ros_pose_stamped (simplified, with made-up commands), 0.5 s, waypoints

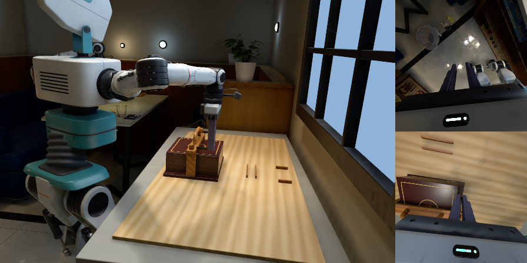R 197 -533 148, 0 0 -100, -92 -38 0, 7. L 408 294 213, 1 0 -100, -5 -100 0, 28. Base. Camera -768 -1063 519, 82 50 -27, 53 -85 4
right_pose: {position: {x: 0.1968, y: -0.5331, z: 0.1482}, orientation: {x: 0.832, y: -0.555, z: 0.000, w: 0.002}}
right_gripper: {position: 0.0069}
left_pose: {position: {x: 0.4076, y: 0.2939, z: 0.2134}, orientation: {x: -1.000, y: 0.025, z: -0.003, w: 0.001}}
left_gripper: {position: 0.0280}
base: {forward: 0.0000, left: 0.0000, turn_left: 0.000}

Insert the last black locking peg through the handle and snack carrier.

right_pose: {position: {x: 0.1955, y: -0.5305, z: 0.1458}, orientation: {x: 0.832, y: -0.555, z: 0.000, w: 0.001}}
right_gripper: {position: 0.0000}
left_pose: {position: {x: 0.4074, y: 0.2940, z: 0.2132}, orientation: {x: -1.000, y: 0.025, z: -0.003, w: 0.001}}
